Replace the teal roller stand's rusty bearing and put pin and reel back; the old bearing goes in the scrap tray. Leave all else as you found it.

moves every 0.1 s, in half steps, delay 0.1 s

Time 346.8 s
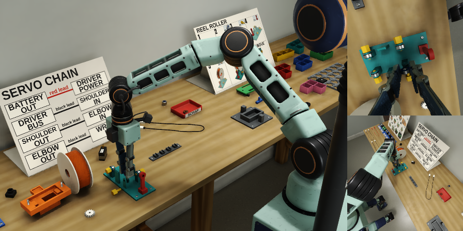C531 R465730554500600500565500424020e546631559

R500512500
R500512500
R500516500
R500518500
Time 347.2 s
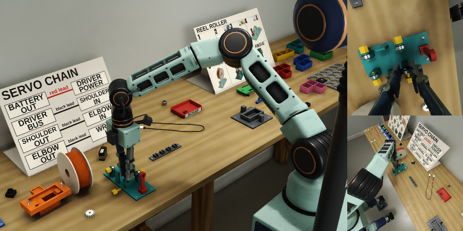C531 R465733554500600500565500424020e545632560

R500518500
R500514500
R500508500
hold
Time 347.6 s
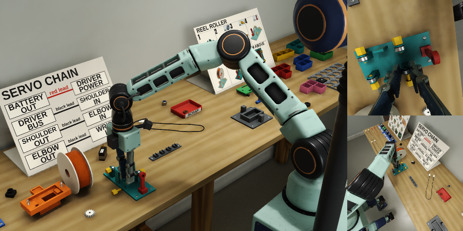C531 R464736554500600500565500424020e545634560

hold
R500500500500500500510
R500500500500500500506
hold
hold
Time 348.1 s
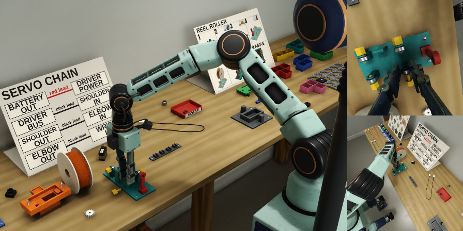C531 R464736554500600500565500424026e545634560

hold
hold
R500490500
R498480498
R491468491
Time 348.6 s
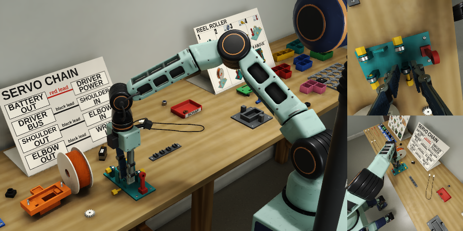C531 R464734554500600500565500424026e545633560

R480466483
R465478471
R456498464500500500505
R462520467
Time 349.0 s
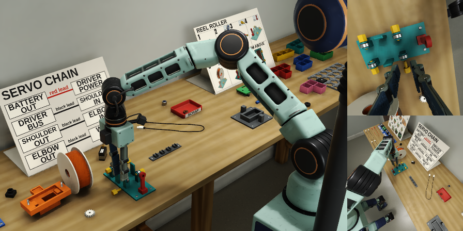C531 R457729548500600500565500424029e540633556

R473534474500500500505
R486534486e480526499
R495524495
R500512500
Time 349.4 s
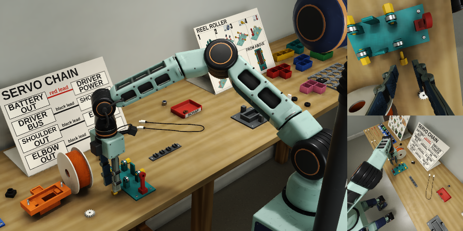C531 R454736545500600500565500424034e535638554

hold
hold
hold
R500506502
R500514502
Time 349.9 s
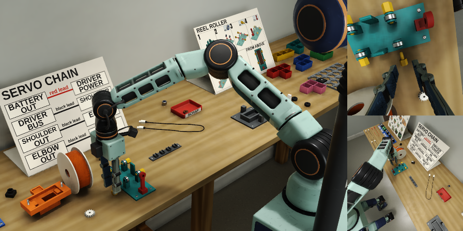C531 R454737545500600500565500424034e535639555

R500522502500502500500
R500524502
R500522500
R500516500
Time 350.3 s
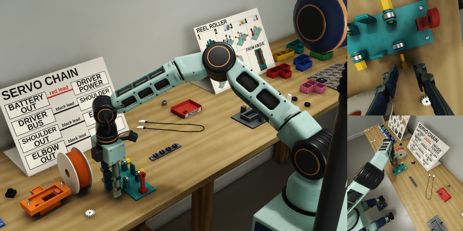C531 R454742545500600500564500423034e534641555

hold
R500502500
R500500500500500500474
hold
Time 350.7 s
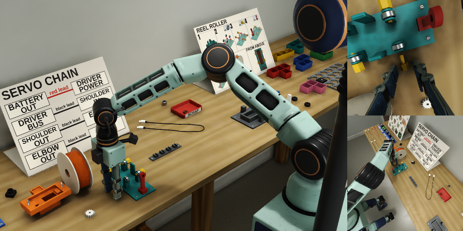C531 R454743545500600500564500423030e534641555

hold
hold
hold
hold
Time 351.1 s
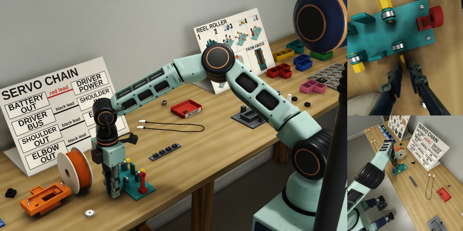C531 R454743545500600500564500423017e534641555

hold
hold
R500492500
R500484500
R502472500
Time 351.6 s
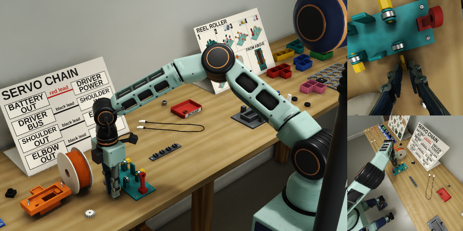C531 R453741545500600500564500423017e534640555

R504466502
R509474507
R513488508500498498500
R507498505
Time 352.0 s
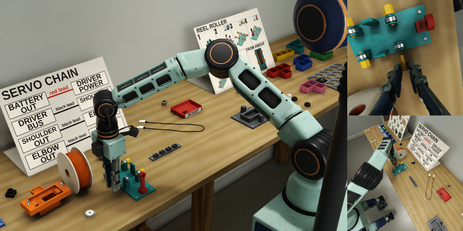C531 R455736546500600500564500424017e537637555

R502500500
hold
hold
R504500502
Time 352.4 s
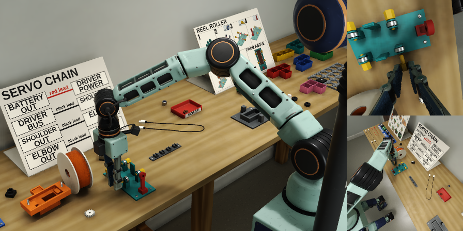C531 R456736546500600500565500424017e537637555

R507500507
R509500509
R511500509
R511500509
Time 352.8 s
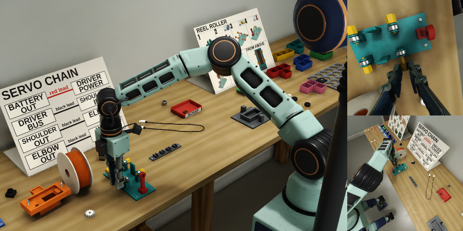C531 R458736548500600500565500424017e538636556

R511500509
R511500509
R511498509
R507498507
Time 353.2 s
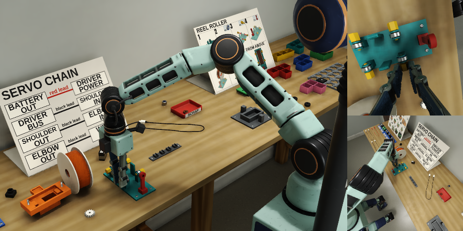C531 R460736550500600500565500424017e540635558

R504500502500500500500
hold
hold
R502500500500500500510
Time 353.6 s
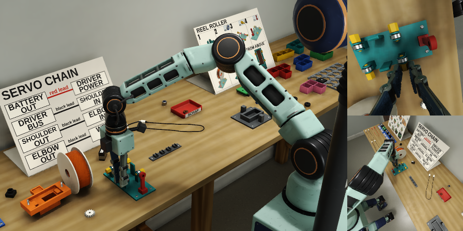C531 R460736550500600500565500424017e541635558

hold
hold
hold
hold
R498490500
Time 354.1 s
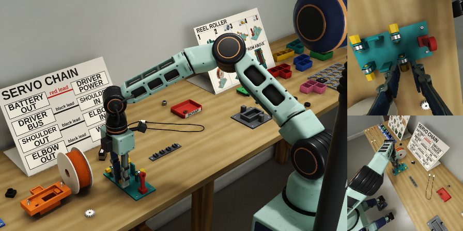C531 R460736550500600500565500424027e541635558

R498476500
R500454500
R500436500
R498424500e511476491
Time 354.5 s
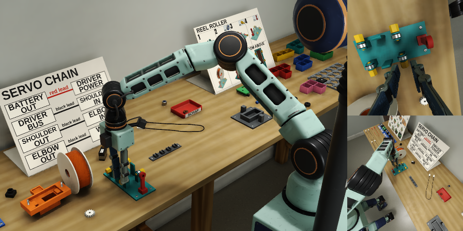C531 R460726550500600500565500424027e543631556

R494420499500500498503e509478489
R492438499504494499500e500482484
R488460496508486499506e492488481
R486476496512478498500e486494480
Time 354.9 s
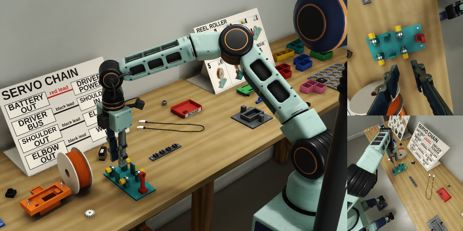C531 R459713550500600502568501426032e544627553

R484484496516472498504
R485492494518470498500
R485494494518470498505
R482496496518470498500
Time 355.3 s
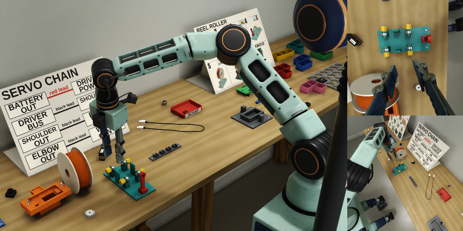C531 R455710548500599516583509445043e540625548

R480498495518468498505
R481498493518468498500
R481496493516470498504
R481496493516470498500
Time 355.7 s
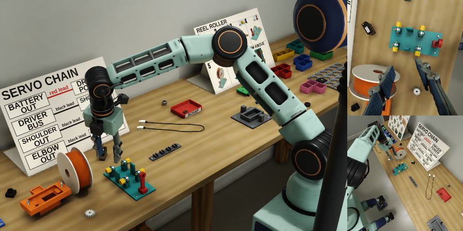C531 R451709547496596529594514468053e537625544

R480496495518470500505
R481496493518470500500
R481496493518470498505
R481498493518468498500
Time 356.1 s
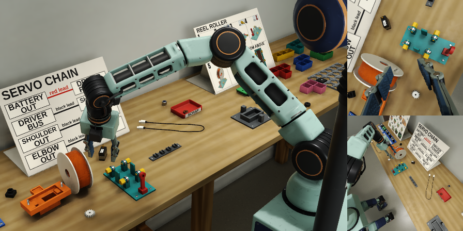C531 R447708546490592539598515490060e535623540

R481498493516470498504
R481496493516470498500
R479496493516470498505
R477496493518468498500e497498494
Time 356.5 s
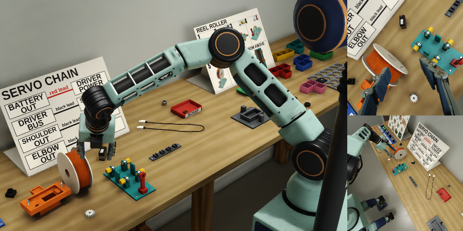C531 R443708545481586548598513515069e534622537

R475496491518470500505e497500496
R473496491516470500500
R473494491516470498504
R479496493518470498500
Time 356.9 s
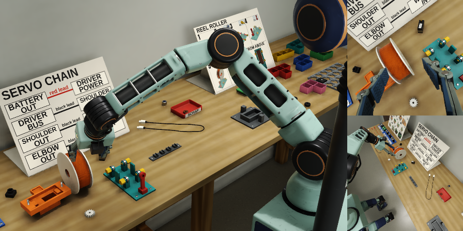C531 R437707543470579553592508539079e533622536

R485498494518470498503
R490498497514474500500
R494498499510480499500
R498500500506488499500
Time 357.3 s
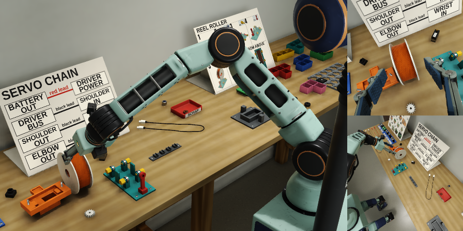C531 R434706542459572556581500559085e535620535

hold
hold
hold
R495508505
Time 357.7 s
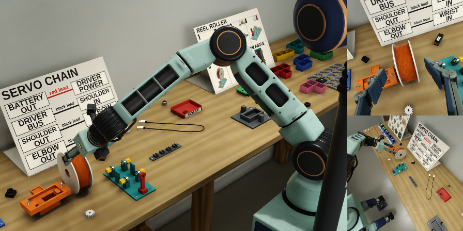C531 R434706541458572556580500560085e535620535

R490518513500500500497
R481534524
R474546533500500500487
R471552537
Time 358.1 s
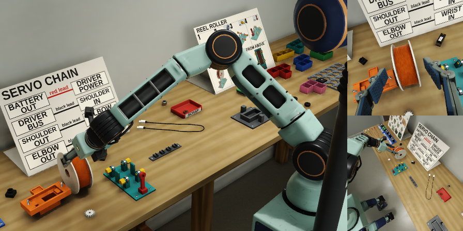C531 R430713546459572556580499560076e531626537

R473548535500500502492
R480538528
R488524519
R495510507
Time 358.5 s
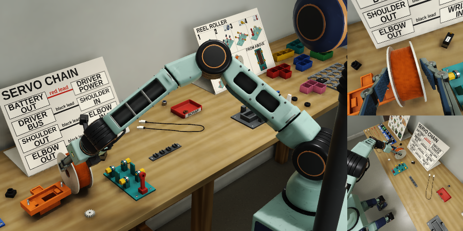C531 R425721553459572556580500560068e527632539

R498502502
hold
R500500500500500500472
hold
hold
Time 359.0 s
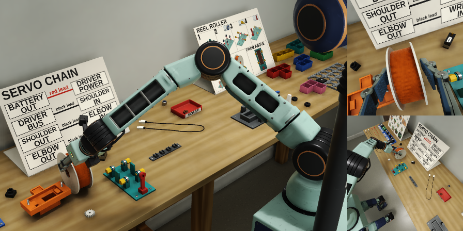C531 R425722553458572556580500560057e527632539

hold
hold
hold
hold
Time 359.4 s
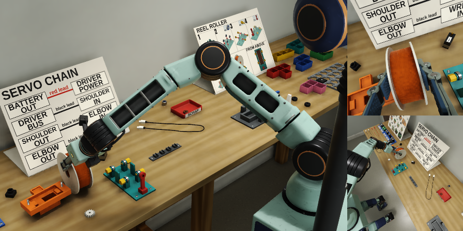C531 R425722553458572556580500560051e527632539

hold
R500488500
R500474500
R500444500
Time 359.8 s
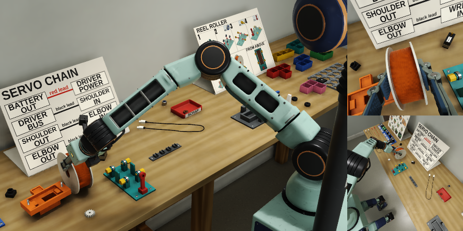C531 R425720553459572555580500560051e528631539

R506426501
R531420508500498500500e547452510
R560430516498496500500
R584454525498496500500
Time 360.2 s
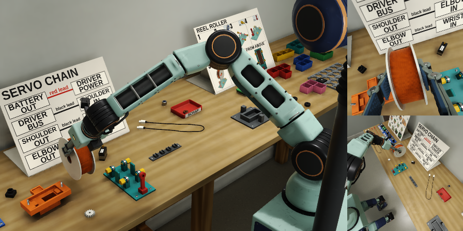C531 R434703555457573553579501562051e538621541

R595476526498496498500
R601488529498496498500
R601492527496496498500
R590506524497496496500
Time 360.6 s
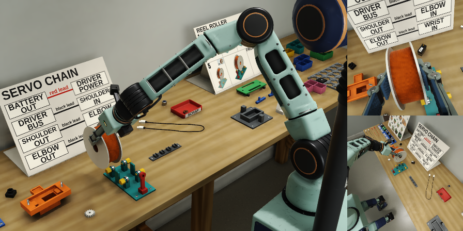C531 R456702561456575550576501565051e558607542

R570518517e546478500
R539524509
R516522502
R504514499
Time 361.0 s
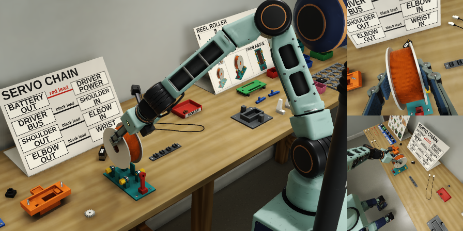C531 R463707563457575550576500565051e564605542

hold
R502496500
hold
hold
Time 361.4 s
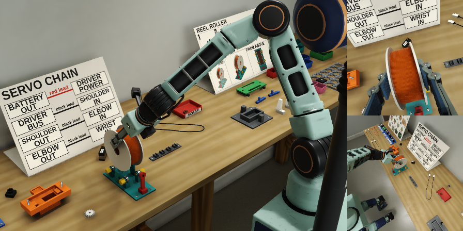C531 R463707563457575550576500565051e563605543

hold
R502502498
R502510498
R500516498
R500516498
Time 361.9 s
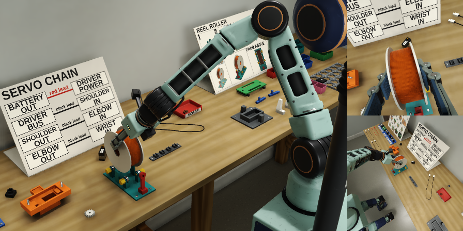C531 R463710563457575550576500565051e562606543

R502514498
R502510498
R502504498
R502500500
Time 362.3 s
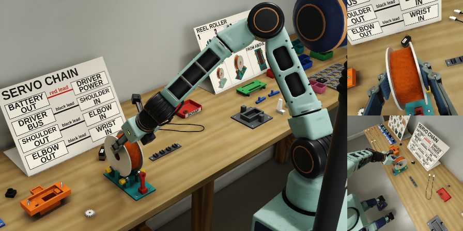C531 R463713563457575550576500565051e561608544

hold
hold
hold
R500498500500500500529
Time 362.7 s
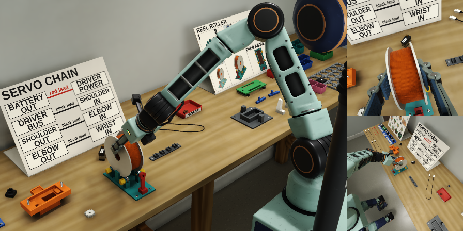C531 R463713563457575550576500565051e561608544

R500500500
hold
hold
hold
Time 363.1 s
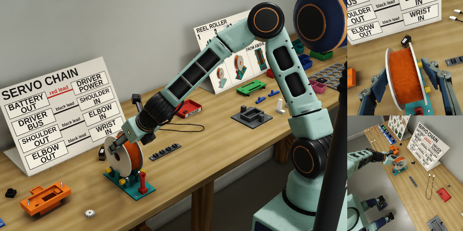C531 R463713563457575550576500565080e561608544

hold
hold
R502496498
R505486495
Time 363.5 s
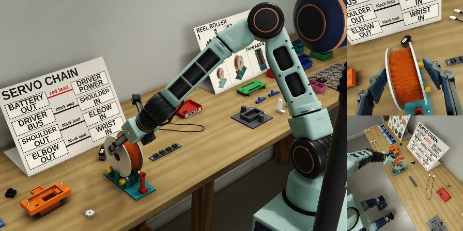C531 R463712563457575550576500565080e561608544

R512470487
R517452480
R523434475
R528422469
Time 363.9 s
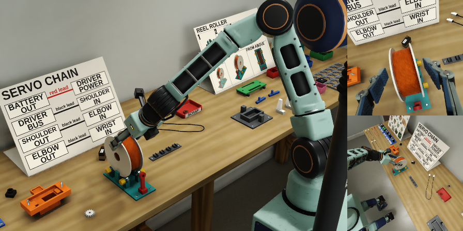C531 R467703559457575550576500565080e568601537

R528422467e558460441
R524432473e551468446
R516448482e538476454
R510468487
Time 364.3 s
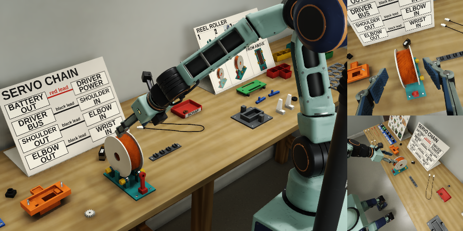C531 R473687552457575550575500566080e579593525

R505484495
hold
R500498500
hold
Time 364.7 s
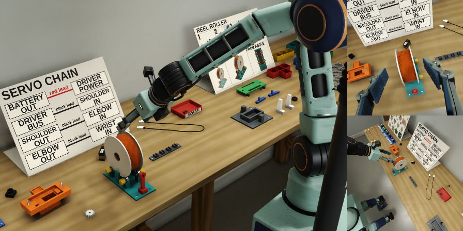C531 R473686552457575550576500566080e580592522

hold
hold
hold
hold
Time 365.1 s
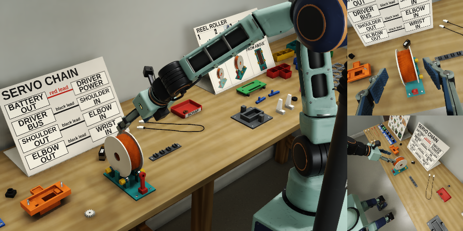C531 R473686552457575550576500565080e580592522

hold
hold
hold
hold
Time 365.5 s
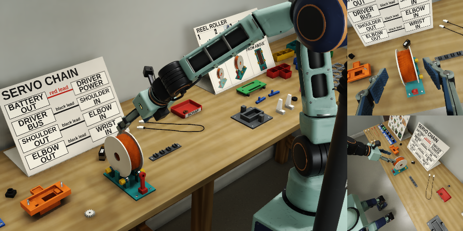C531 R473686552457575550576500565080e580592522

done
